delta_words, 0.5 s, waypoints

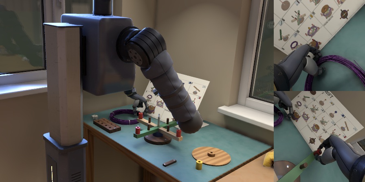R 232 564 1481, 7 99 16, 36 -17 92, 7, tips 15 31 124, 15 61 125, 7 45 63, -10 42 56, -22 42 51. L 43 636 1693, 0 100 0, -89 0 -45, 43, tips 15 -18 124, 24 -76 125, 6 -76 125, -10 -40 66, -21 -39 59. Base. Camera 658, 1 28 96, 100 -4 0

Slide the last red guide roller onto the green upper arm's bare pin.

R right 1 near 1 close 7t501511497i502490497m500500500r500500500l500500500 L right 0 close 1t499500500i500500499m500500500r500500500l500500499 B500500500
